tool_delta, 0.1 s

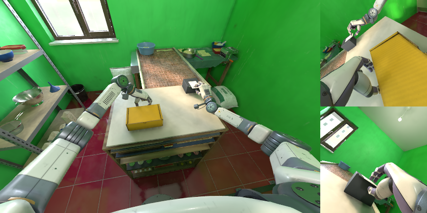R 276 483 659, -14 50 85, -10 -87 49, 18, tips 15 30 124, 24 63 125, 6 63 125, -10 40 66, -21 39 60. L -110 515 500, 1 100 -3, -96 0 -27, 52, tips 15 -13 124, 24 -80 125, 6 -80 126, -10 -40 66, -21 -39 60. Base. Head -9 46. Camera 572, 0 72 70, 100 0 0

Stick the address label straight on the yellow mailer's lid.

R500507512500500500501t500500500i500500500m500499500r500500500l500500500 L500500500500500500501t500500500i500499500m500500500r500500499l500500500 B500500500 E501500
